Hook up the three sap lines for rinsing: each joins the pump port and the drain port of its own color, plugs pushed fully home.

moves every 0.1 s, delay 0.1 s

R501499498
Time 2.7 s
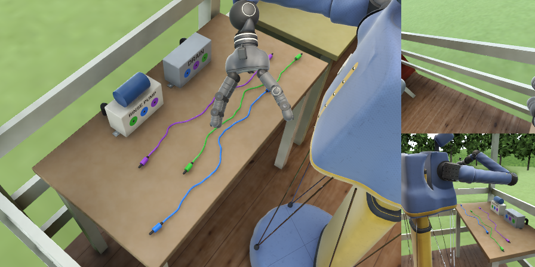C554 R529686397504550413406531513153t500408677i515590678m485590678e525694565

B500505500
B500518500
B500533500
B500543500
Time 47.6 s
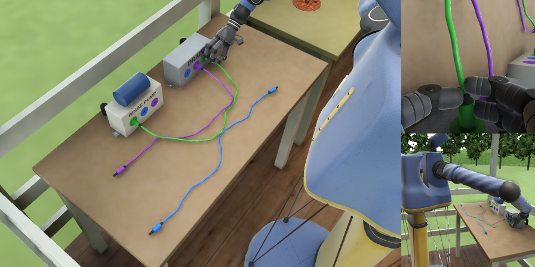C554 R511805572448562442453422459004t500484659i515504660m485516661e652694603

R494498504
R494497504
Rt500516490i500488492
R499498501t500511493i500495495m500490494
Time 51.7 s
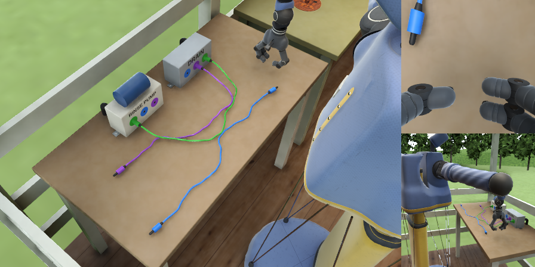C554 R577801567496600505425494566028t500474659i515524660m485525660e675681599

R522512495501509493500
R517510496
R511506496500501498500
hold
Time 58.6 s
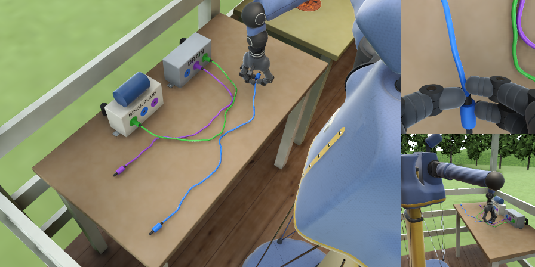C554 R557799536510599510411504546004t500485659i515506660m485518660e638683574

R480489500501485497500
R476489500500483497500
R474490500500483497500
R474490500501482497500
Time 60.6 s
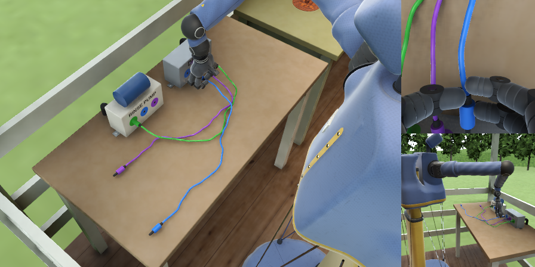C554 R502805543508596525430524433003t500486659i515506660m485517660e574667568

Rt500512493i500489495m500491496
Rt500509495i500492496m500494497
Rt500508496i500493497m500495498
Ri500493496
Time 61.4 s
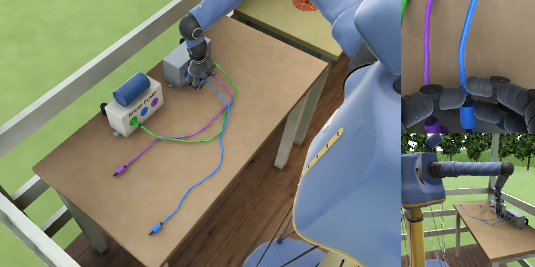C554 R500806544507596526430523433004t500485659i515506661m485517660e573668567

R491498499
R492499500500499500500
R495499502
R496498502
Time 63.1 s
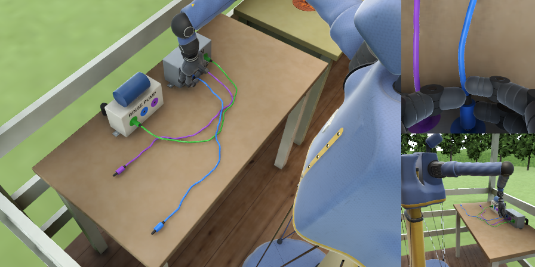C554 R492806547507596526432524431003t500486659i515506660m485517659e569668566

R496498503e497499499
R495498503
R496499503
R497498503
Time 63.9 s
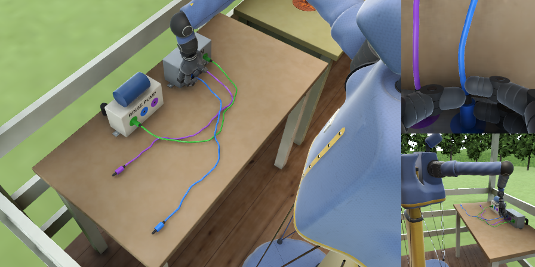C554 R491806548507596526432524430003t500486659i515505660m485517660e568668565

Rt500489500i500517500m500507501
Rt500488500i500518500m500508501
hold
Rt500497500i500505500m500503500
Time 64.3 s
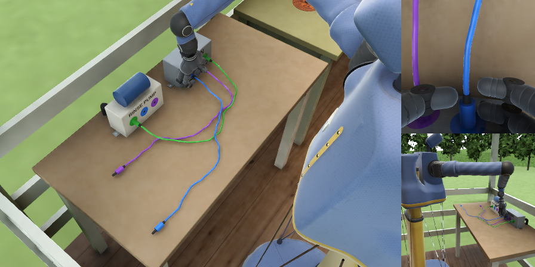C554 R491806548507596526432524431025t500475659i515522660m485523660e568668565

hold
hold
R501499498
hold
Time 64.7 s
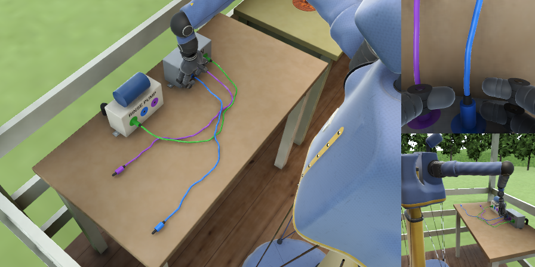C554 R491806548507596526432524431029t500474659i515525660m485525660e568668565

R501498498
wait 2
R501492494
R500486488
R498482478500499500500
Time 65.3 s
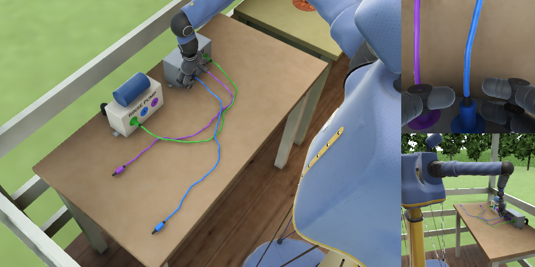C554 R492805547507596525432524431029t500474659i515525660m485525660e568667565

R497481466500498500500e487492494
R496483455499494499500e481491491
R494485448498490499500e479492490
R493487446498486499500e476495488
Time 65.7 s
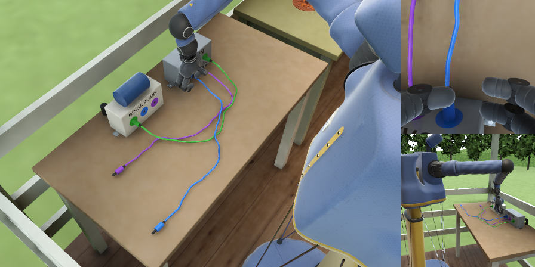C554 R490798533506597525435523427029t500474659i515525660m485525660e563663563

R493490445497483499500e477495488
R493493446497482499500
R492493445497482499500
R491494445497482499500
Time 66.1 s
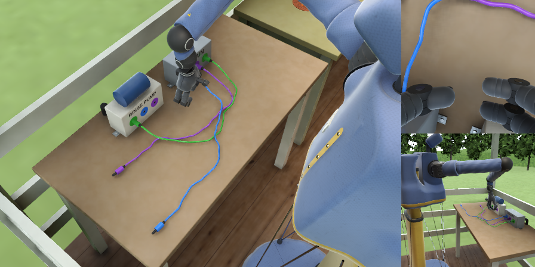C554 R486794510501597523455521413029t500474659i515525660m485525660e552660557

R492497444496482499500e473499483
R492499444496482499500
R492500445497482499500
R493501445497482499500
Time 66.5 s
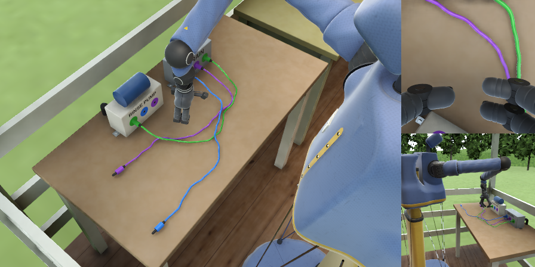C554 R482792486497598518481517403029t500474659i515525660m485525660e538660548

R492501445496482499500e473505479
R491503446496482500500e473505477
R492504446496482500500e474507477
R492506445496482499500e473509475
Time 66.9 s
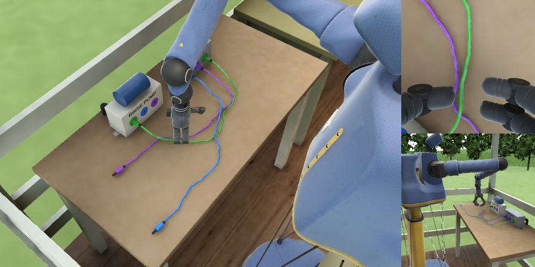C554 R478794462494599513509513401029t500474659i515525660m485525660e525661537

R491506445497482499500
R492507445497482500500
R493508446496482500500
R492508446496482500500e477511471
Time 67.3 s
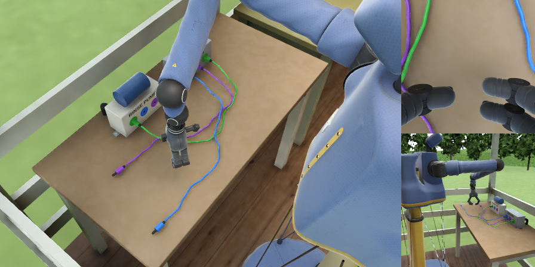C554 R474797438493600506536509407029t500474659i515525660m485525660e511665523

R492508446497482499500e476510468
R492509445497482499500e477512467
R492510446496482500500e480515468
R492511447496484500500e481515467
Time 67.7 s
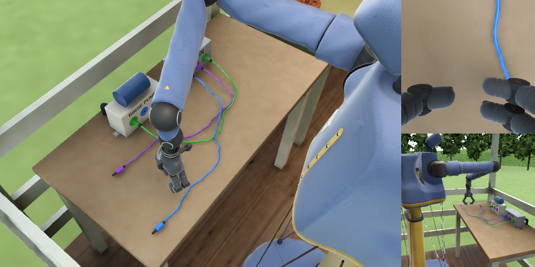C554 R470801414494600500560504420029t500474659i515525660m485525660e500670508

R492512448497486500500e481515465
R493510453498490500500
R495510461499494500500
R496508472499497501500
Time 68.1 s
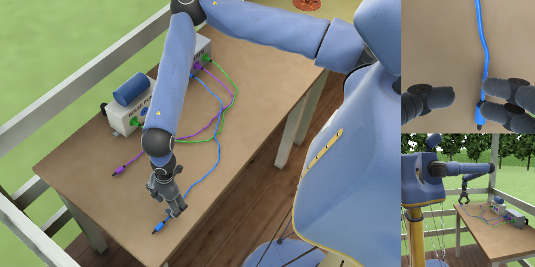C554 R467807392495600495576500435029t500474659i515525660m485525660e491675491

R498505482
R499502491
hold
R501499499
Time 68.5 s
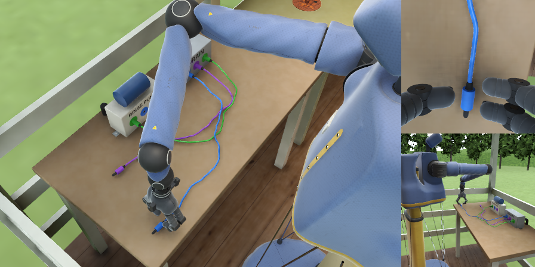C554 R465810383495600494577500437029t500474659i515525660m485525660e488679484

hold
R500500498
R500506498
R500512497500499500500t500506500i500496500m500496500
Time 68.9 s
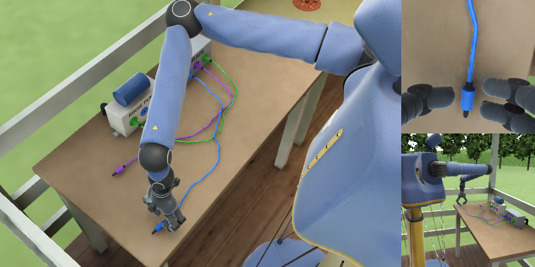C554 R465810383494600494577500437029t500474659i515525660m485525660e488679484

R500516497t500507500i500495500m500495500
R500516498m500495500e500511499
R500512499500500500500t500504500i500495500m500495500e500506500
R501508499i500495500m500495500
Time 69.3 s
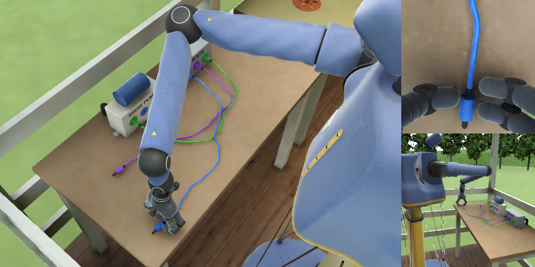C554 R465816383495600493578500437019t500480659i515521660m485521660e488684483

Rt500502499m500495500
R501501499t500498500i500496501m500501500
Ri500496501
Ri500496501
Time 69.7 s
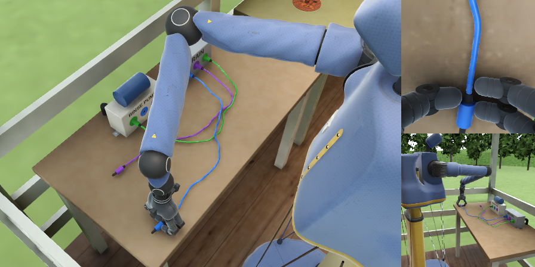C554 R465819383495600493578500437013t500481659i515516659m485517660e488685483

Ri500496501
Ri500496501
Ri500496501
Ri500496501
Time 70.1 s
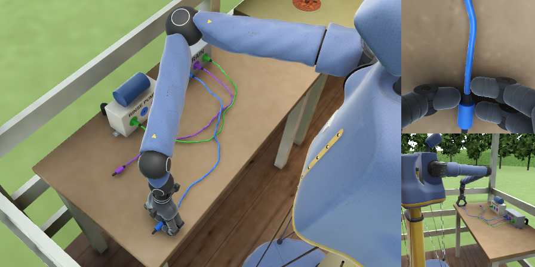C554 R465819383495600493578500437013t500480658i515511659m485519660e488685482

Ri500496501
Ri500496501
Ri500496501
Ri500496501
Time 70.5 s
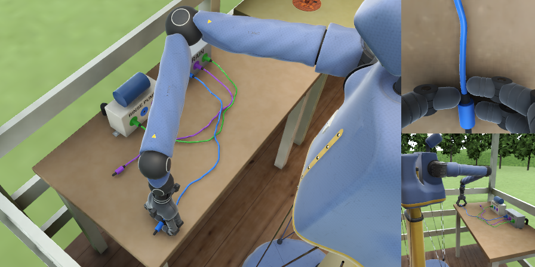C554 R465819383495600493578500437011t500480658i515507659m485519660e488685482

Rt500504499i500499500m500497499
Rt500510496i500495497m500493497
Rt500516492i500491494m500488494
Rt500516491i500489494m500487494
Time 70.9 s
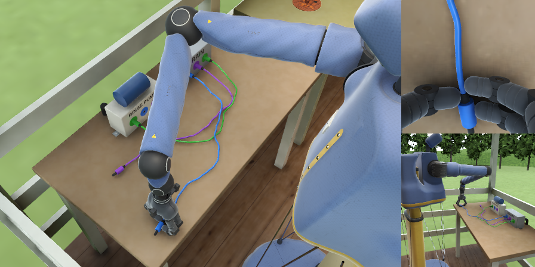C554 R465819383495600493578500437008t500481658i515505659m485518660e488685482

R500499499
R500495500
R501489501t500513493m500489495
R501482506t500510494i500492496m500491496
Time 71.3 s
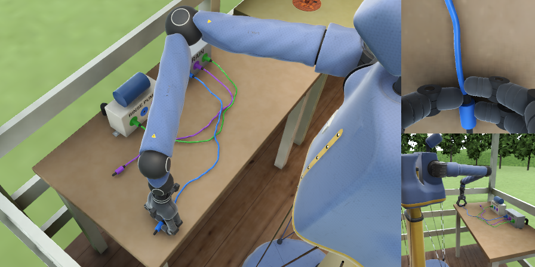C554 R465818383495600493578500437005t500484658i515504659m485517659e488684483

R499477512499502500500
R498475522496507499500t500509495i500493497m500492497
R498475530493511498500t500507497i500495498m500494498
R497478532491514498500t500508496i500494497m500493497
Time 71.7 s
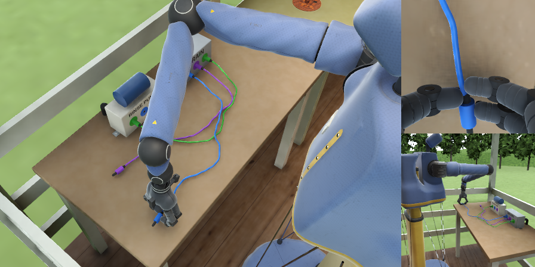C554 R465809389495599491575498434005t500483658i515505659m485517659e491679492

R498483530490515498500
R498487528490516498500t500510495i500492496m500491497e532505550
R498488529490516498500t500508496i500494497m500492497e535505549
R498488529490516498500m500493497e537508547
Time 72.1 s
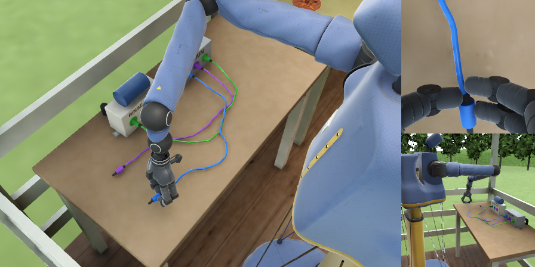C554 R463802403494597478558486420006t500483659i515505660m485517660e504679515

R498488530490516498500m500493497
R499492531490516498500m500492497
R498491530490515498500m500493497
R499492530490515498500
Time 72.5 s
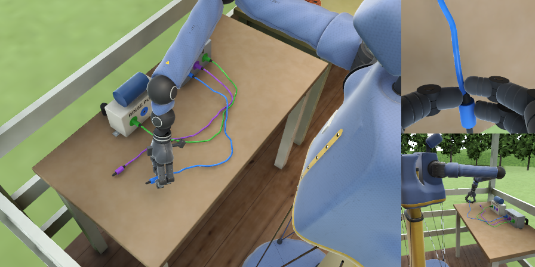C554 R462797416490593466536471411006t500483659i515505660m485517660e521683535

R499493531490516498500e544510535
R498494531490516498500
R498495531490516498500m500492497
R499496531490516498500m500493497
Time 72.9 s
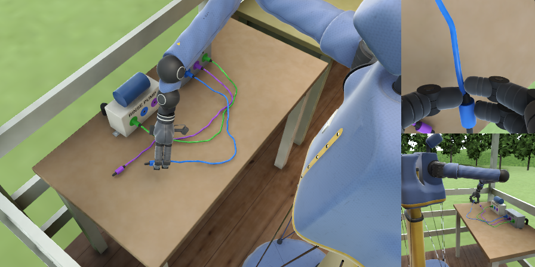C554 R461794430483588455513457411006t500483659i515505660m485517660e539687550

R499497531490516499500
R499500531490515499500
R499500531490516499500t500510495i500493496m500492496e542511518
R499502531490516498500t500508496i500494497m500493497
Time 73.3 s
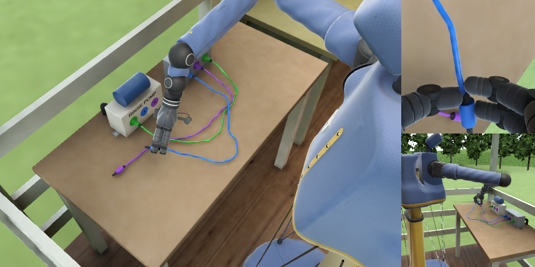C554 R460793445474581447491444418006t500483659i515505660m485517660e559694561

R500503530490516498500t500510495i500493496m500492496
R500505530490516499500t500511494i500492496m500490496
R500506530490516499500t500508496i500494497m500493497
R499508529490516498500
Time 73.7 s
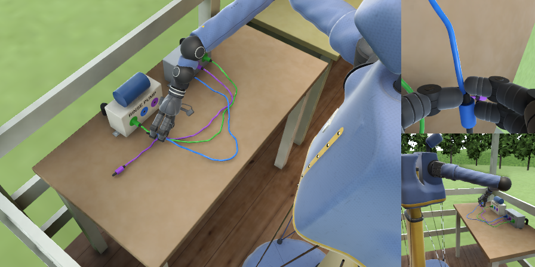C554 R459795459462574444470433432005t500483659i515505660m485517660e576698567

R498508529490516499500e531511506
R496509531490516499500t500509495i500493496m500492496e529509505
R495511532491515499500
R492511530493512499500t500511494i500492496m500491496
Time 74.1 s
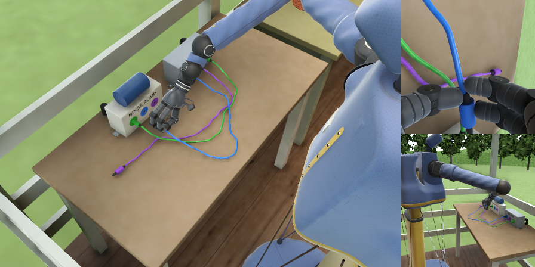C554 R458799473451566444454425452006t500483659i515505660m485517660e590703570

R490513527495508499500t500509495i500493496m500492496
R490510518i500494497m500493497
R492507510
R496503503
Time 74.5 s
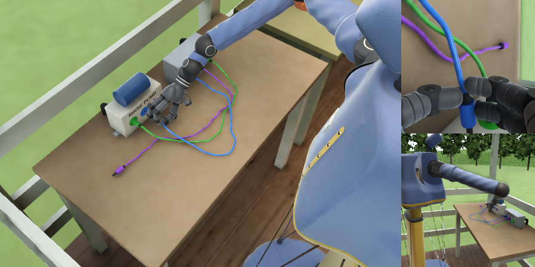C554 R454804485445563445448423465005t500483659i515504660m485517660e594707570

hold
hold
hold
R498498504501499501500
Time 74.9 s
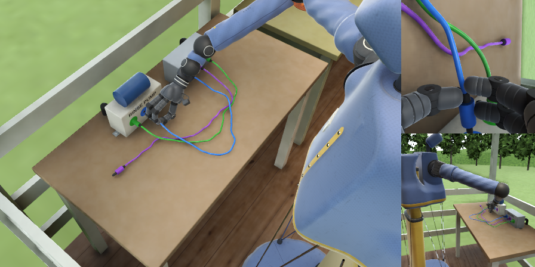C554 R453805486445563445448423464005t500483659i515505660m485517660e593707570

R496497508501497501500
R496497506
R496498503
R496498502
